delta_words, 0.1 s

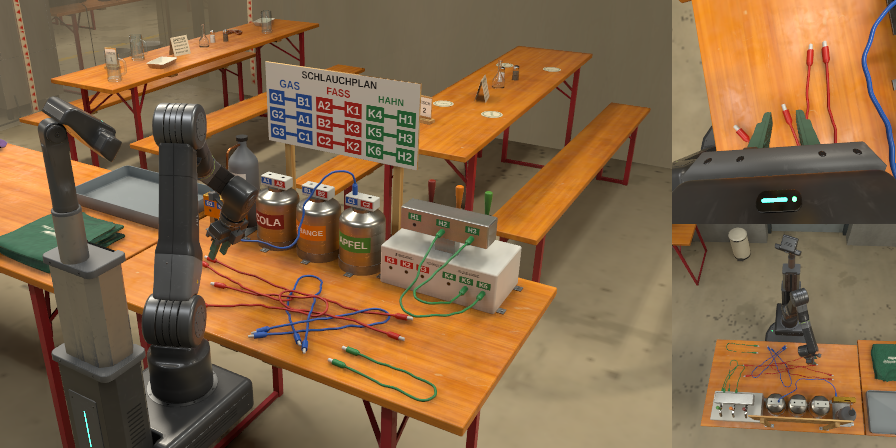R -342 982 1865, -38 90 24, 60 4 80, 34. Base. Camera 1099, 0 43 90, 100 1 0

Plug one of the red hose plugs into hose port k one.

R left 13 down 23 away 7 tipaway 1 ccw 7 tipright 2
